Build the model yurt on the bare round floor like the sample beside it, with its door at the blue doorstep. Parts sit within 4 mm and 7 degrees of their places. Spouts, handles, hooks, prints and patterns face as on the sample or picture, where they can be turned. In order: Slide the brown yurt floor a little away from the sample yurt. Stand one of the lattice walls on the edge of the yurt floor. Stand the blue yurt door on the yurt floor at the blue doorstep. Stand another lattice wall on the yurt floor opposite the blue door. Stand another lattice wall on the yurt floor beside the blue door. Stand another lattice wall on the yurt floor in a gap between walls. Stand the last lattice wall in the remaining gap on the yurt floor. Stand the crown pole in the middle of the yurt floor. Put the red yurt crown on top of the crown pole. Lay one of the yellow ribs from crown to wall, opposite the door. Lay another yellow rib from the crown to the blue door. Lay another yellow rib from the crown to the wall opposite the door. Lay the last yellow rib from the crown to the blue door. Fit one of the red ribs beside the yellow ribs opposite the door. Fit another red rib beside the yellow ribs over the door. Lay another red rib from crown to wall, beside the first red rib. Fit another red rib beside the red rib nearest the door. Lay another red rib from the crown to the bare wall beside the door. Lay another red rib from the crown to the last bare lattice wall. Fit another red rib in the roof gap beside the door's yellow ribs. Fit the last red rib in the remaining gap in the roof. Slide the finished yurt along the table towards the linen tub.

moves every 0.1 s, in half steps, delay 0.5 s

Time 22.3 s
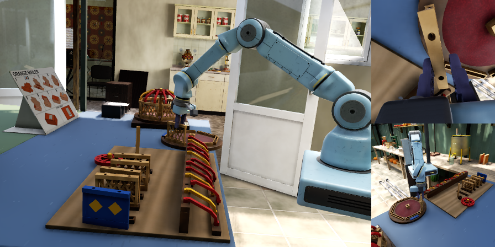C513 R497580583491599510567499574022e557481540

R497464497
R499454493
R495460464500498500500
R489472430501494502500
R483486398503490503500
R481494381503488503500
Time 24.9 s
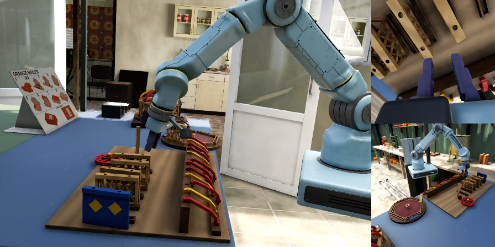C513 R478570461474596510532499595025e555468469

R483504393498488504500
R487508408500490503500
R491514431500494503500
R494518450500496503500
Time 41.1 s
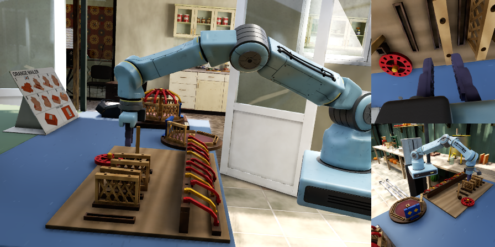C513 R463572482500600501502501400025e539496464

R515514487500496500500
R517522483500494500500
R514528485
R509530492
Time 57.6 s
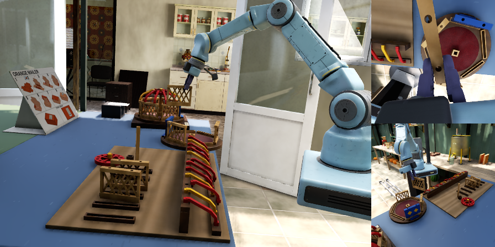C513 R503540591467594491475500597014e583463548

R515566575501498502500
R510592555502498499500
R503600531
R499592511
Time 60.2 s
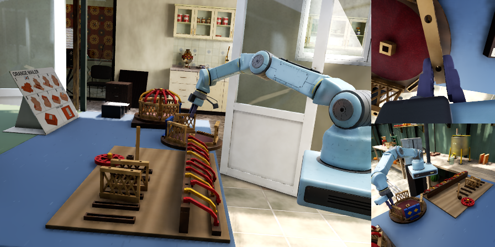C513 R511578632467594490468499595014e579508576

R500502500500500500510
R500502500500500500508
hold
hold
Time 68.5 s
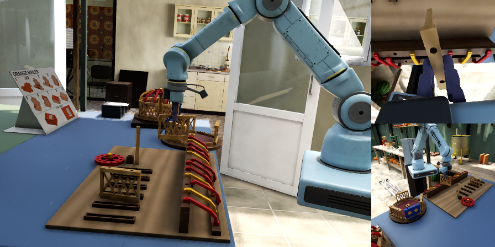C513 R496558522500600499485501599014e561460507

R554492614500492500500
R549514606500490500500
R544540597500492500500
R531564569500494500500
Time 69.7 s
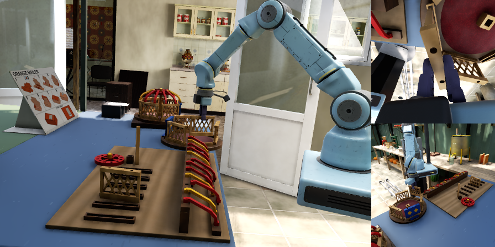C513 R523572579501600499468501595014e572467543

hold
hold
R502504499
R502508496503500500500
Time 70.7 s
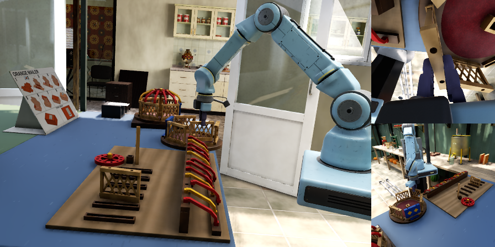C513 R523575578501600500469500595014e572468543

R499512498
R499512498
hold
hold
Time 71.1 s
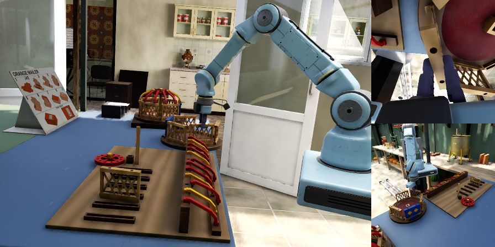C513 R523577578500600501468499595014e571469543

hold
R500502500500500500510
R500502500500500500508
hold
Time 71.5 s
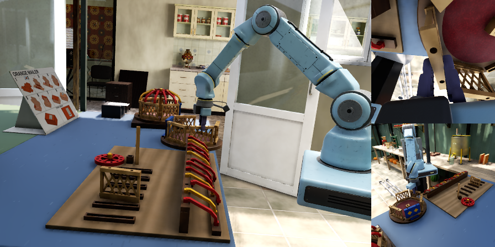C513 R523580578500600501469499595014e570470544

hold
hold
hold
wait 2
R500492500
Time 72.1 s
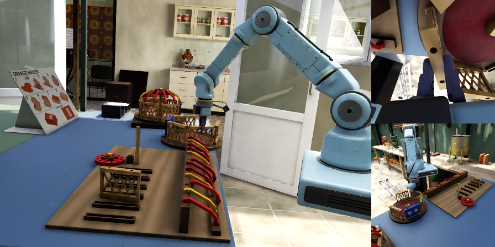C513 R523580578501600501468499595016e569470543

R500482497
R502464496
R498454491
R487458466500502500500
R472472434500506500500
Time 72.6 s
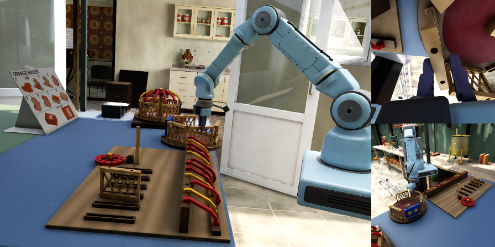C513 R523580578500600501469499595022e570470544

R459484404500508500500
R453492388500510500500
R452498380500512500500
R450500379498512501500
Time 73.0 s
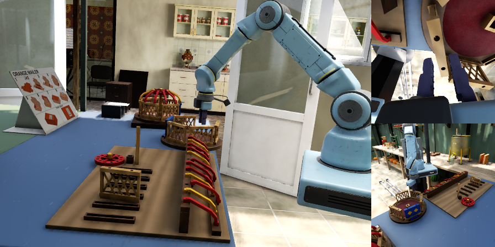C513 R523572577500600501469499595022e572466541

R452500380497512500500
R452500383499512498500
R450498382500512500500
R449498377500512500500e469510421
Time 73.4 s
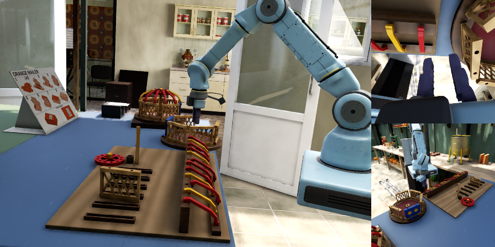C513 R514569556500600501475499597022e568462529

R452500383500512500500
R449500380500510500503
R450500379499510498500
R452500383499512498500
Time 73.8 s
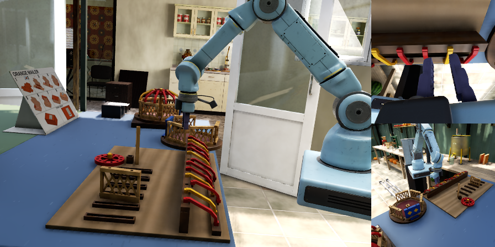C513 R503569529501600501484499599022e562461515

R452500380498512501500
R452500383498512501500
R452498380500512500500
R450500379500512500500
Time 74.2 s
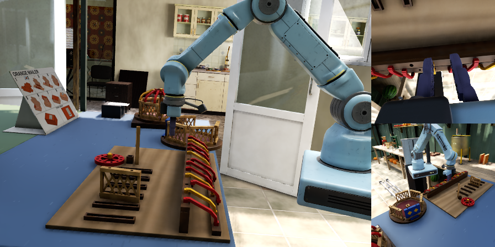C513 R493569503501600501493499600025e556464498

R452500383500510500500
R454500389500510500500
R459504401498510501500
R465506414498508501500
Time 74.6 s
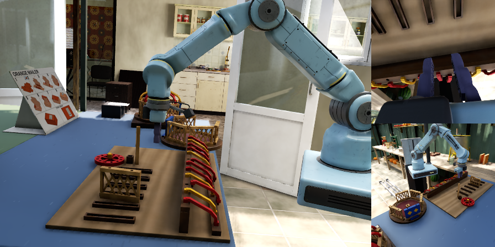C513 R482568478501600500502499600025e550471483

R475512437500506500500
R482518455499504498500
R489516475
R495510494
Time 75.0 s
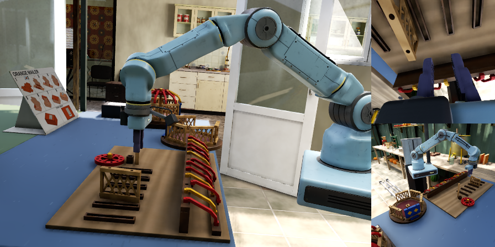C513 R471568452501600501510499599025e545482469

hold
hold
hold
R495508507
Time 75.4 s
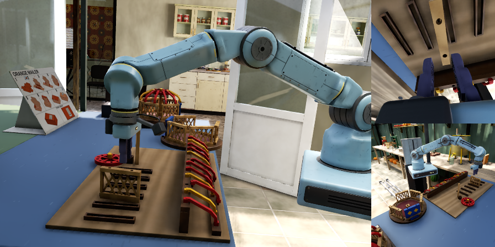C513 R466571439502600500515499599025e541495461

R489516515500500503500
R486526517
R491530514
R495530510
R500526506
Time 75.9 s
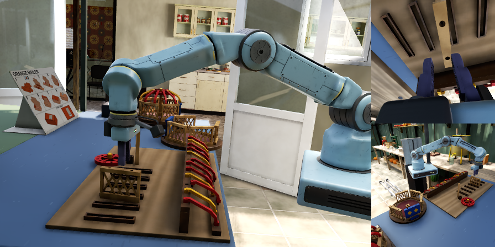C513 R466572439502600500514500599025e540496460

R500518503
R498512501
hold
hold
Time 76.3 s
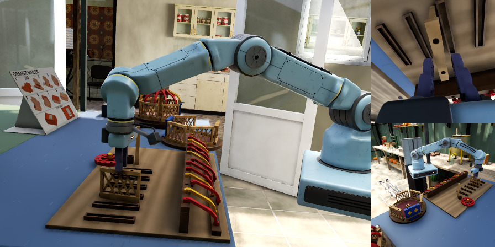C513 R464578443501600500514500599025e539500462

R500498500500500500475
hold
R500500500
hold
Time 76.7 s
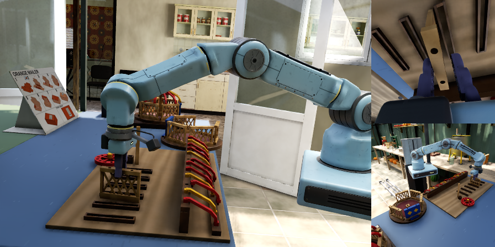C513 R464582443501600500514500599025e538502462

hold
hold
hold
hold
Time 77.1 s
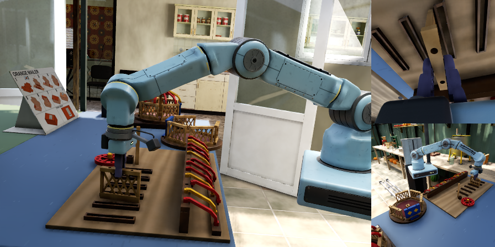C513 R464582443501600500514500599014e538502462

R500484500
R502466506
R512458532500502500500
R524462564500506500500
R534466595500508500500
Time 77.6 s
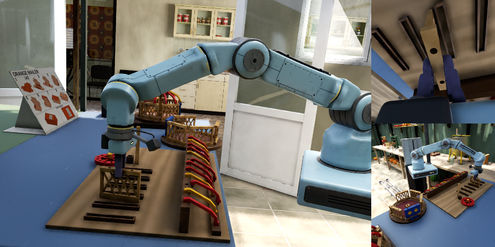C513 R464582443501600500514500599014e538502462

R542472609502510499500
R544476615502510499500
R544476618500510500500
R544476621500512500500
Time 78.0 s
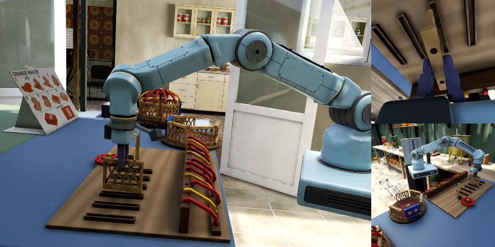C513 R466574450500600500516500599014e541492466

R544478621500512500500
R544478618500510500500
R544476618500510500500
R544476618502512499500
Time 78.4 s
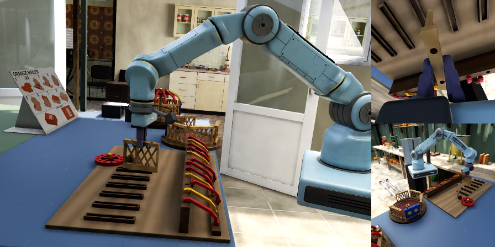C513 R474569471501600500523500597014e545480475

R544478621502512499500
R544478621500510500500e526478551
R543478616500510500500
R544476618500512500500
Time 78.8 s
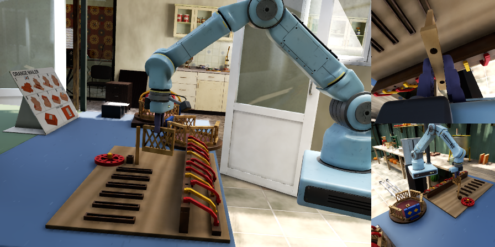C513 R484564498500600500531500595014e552468489

R544476621500512500500
R544478618500510500500
R544478621502510499500
R544478618500512500500
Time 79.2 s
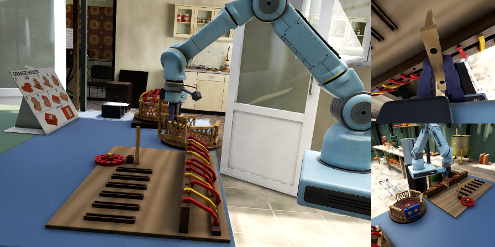C513 R495558527500600500540500592014e559461504

R542478615500512500500
R543476619500510500500
R544476621500510500500
R544478618500512500500
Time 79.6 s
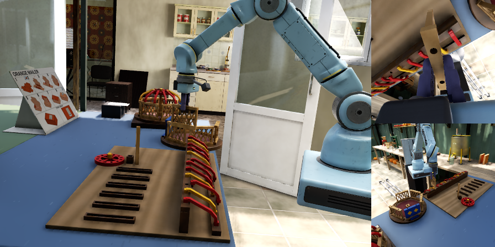C513 R503554550500600500546500589014e563460513

R544478618500512500500
R543478616500510500500
R543482616500510500500
R543498616501510502500
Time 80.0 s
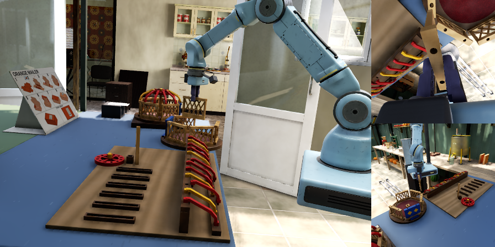C513 R513549576500600499553500585014e568461526

R540522611501510502500
R532560589502508499500
R521592558502506499500
R509600529
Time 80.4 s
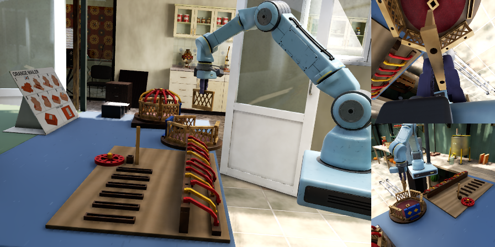C513 R522544601500600499560500580014e571466540

R502594509
R499574498
R499554498
R500532500
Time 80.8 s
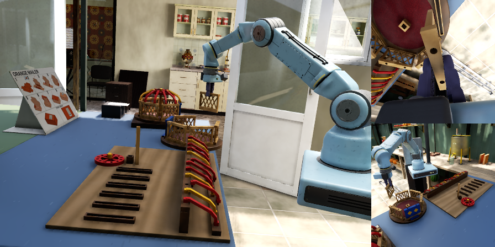C513 R530552623501600500565500576014e573478555

R500518500
hold
hold
hold
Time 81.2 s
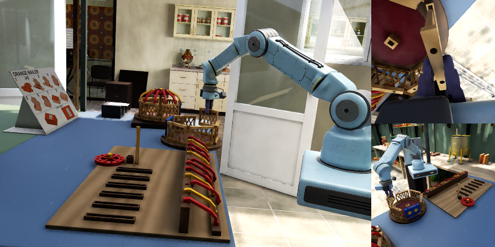C513 R531571625501600500566500575014e571487560

R499502498
R499506498499502498500
R499510498
R499510498
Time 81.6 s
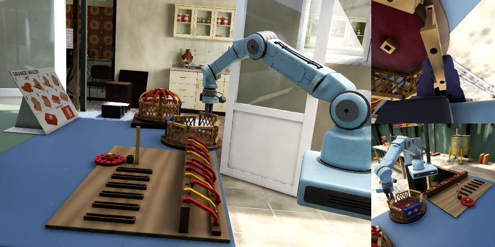C513 R531574625500600500566500575014e570489561

R499510498
R500512500
R500512500
R500512500
R500514500
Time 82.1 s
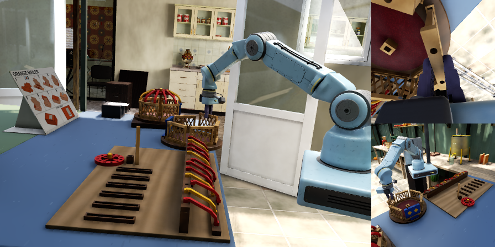C513 R531576625501600499567500574014e570490561

R500512500
R500506500
hold
hold
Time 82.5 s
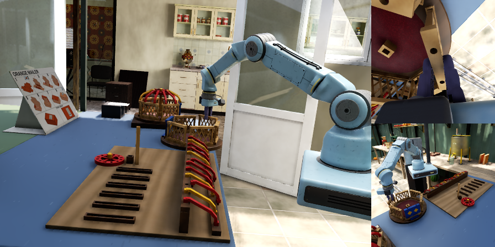C513 R531578625501600500567500575014e569491562

R500500500500500500510
R500500500500500500508
hold
hold
hold
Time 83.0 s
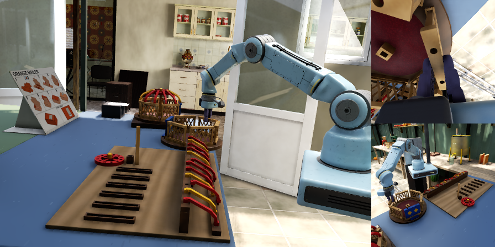C513 R531580625501600500567500575014e569493562

hold
R499492498
R497482497
R497466497
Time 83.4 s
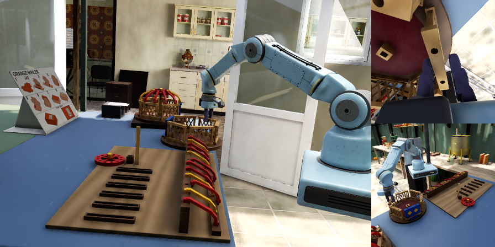C513 R531580625501600500567500575022e569493562

R496454493
R484454469500494500500
R467466441500486500500
R449476414500478500500
R445482400500476500500
R440486391499474498500
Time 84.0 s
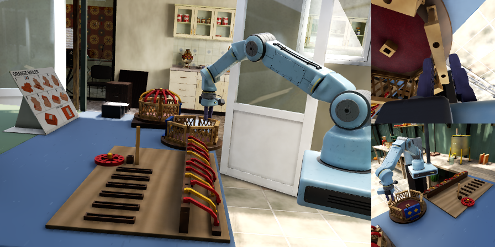C513 R530576624501600500567500575022e569491561

R437488388499474498500
R438490392500474500500
R441488392500474500503
R440488391500474500503e475482437
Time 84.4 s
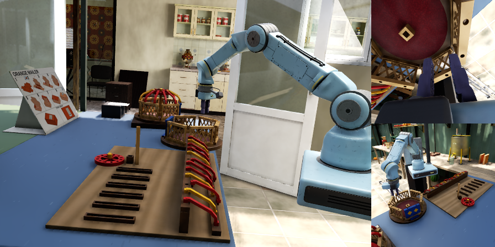C513 R524568613501600500559500581022e567482553

R438490392500474500503e473488439
R438490392500474500503
R439490394500474500500
R441488392498474501500
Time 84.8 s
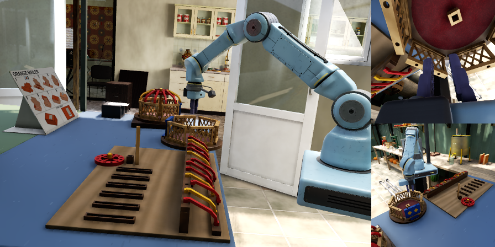C513 R509565586501600500540500592022e561473537

R441488392498474501500
R439488394500474500500
R438490392500474500500
R439490394500474500500
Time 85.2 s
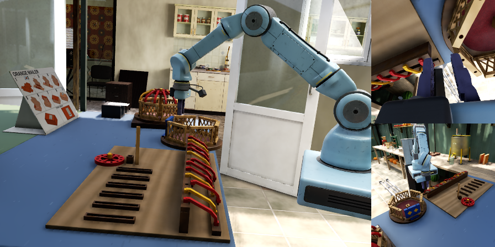C513 R497563565501600500524499597025e557471527

R445490400500476500500
R450494409500480500500
R456500422500482500500
R466506439498484501500
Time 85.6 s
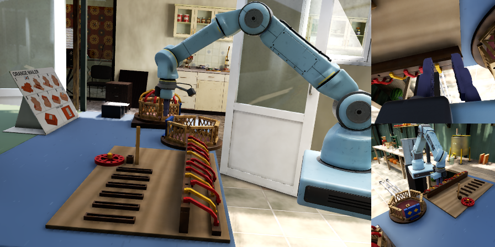C513 R482560539501600500501500600025e551473513

R476512457498490501500
R487512479500494500500
R495510494
R500506500
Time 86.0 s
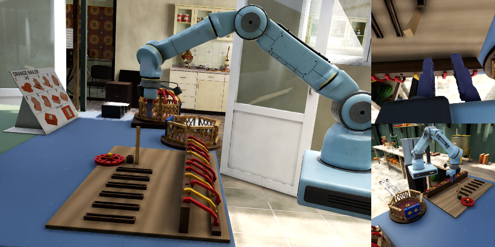C513 R472558520501600501486499599025e546477505

hold
R500500500
hold
hold
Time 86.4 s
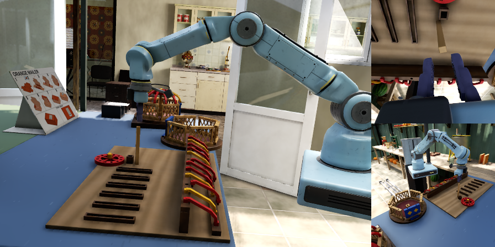C513 R466560510501600500477500597025e543482501

hold
hold
R498512507500498500500
R498526513498496501500
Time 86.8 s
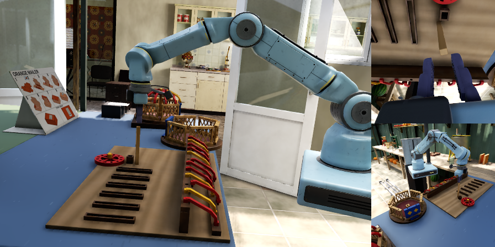C513 R466561510501600500477500597025e542482501

R499544511
R500556506
R498560501
R498554501
R500542503
R500534503
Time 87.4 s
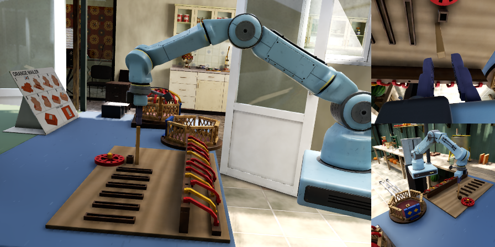C513 R466564511500600500476500597025e542483502

R498520501
R500510500
hold
hold
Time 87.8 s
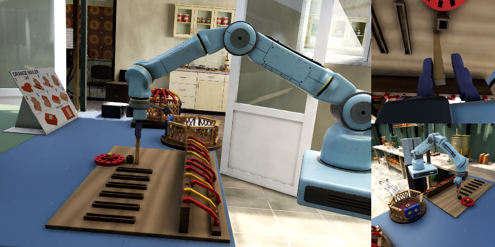C513 R466576512500600500476500597025e539489503

R500500500500500500475
hold
hold
hold
